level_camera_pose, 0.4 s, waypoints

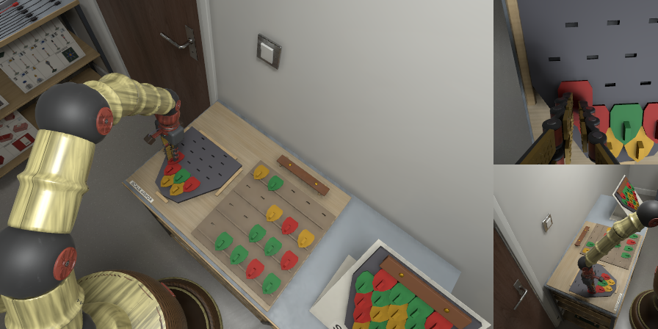R -252 991 547, -9 99 -11, 76 0 -65, 7. Base. Camera 1042, 2 89 46, 100 -2 0
R437748387491599489576500435007 B500500500

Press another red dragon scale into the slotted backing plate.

R437748387492599490576499435020
